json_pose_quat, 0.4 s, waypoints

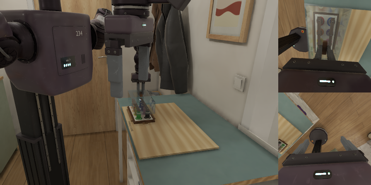R 465 -212 451, 0 0 -100, 0 -100 0, 110. L 194 482 162, 0 0 -100, 82 57 0, 15. Base. Camera 623 -545 559, -37 87 -34, 92 40 1
{"right": {"position": [0.465, -0.212, 0.451], "rotation": [0.000, -1.000, 0.000, 0.000], "gripper": 0.110}, "left": {"position": [0.194, 0.482, 0.162], "rotation": [0.002, -0.465, -0.885, 0.000], "gripper": 0.015}, "base": [0.000, 0.000, 0.000]}

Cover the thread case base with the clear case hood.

{"right": {"position": [0.466, -0.211, 0.451], "rotation": [0.001, -1.000, 0.000, 0.000]}, "left": {"position": [0.191, 0.484, 0.127], "rotation": [0.001, -0.456, -0.890, 0.002], "gripper": 0.000}}
